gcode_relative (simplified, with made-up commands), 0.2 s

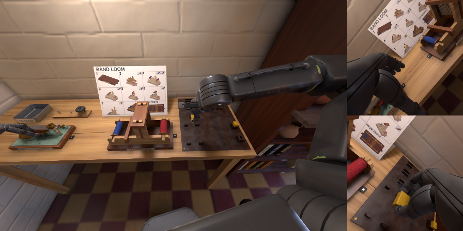R 424 -180 195, -5 2 -100, 97 -22 -5, 24, tips 11 22 106, 19 58 105, 3 59 103, -8 34 55, -18 33 50. L 402 380 237, 0 0 -100, -91 42 0, 81, tips 13 10 103, 18 -89 104, 3 -90 105, -11 -90 102, -24 -88 86. Base. Head -14 46. Camera 131 -19 541, 67 -17 -72, -25 -97 0

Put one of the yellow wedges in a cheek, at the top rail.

T1 G91 G1 X9.3 Y43.2 Z13.8 A0.0 B0.3 C-0.5 S9.2
T2 G91 G1 X-0.1 Y0.3 Z-0.1
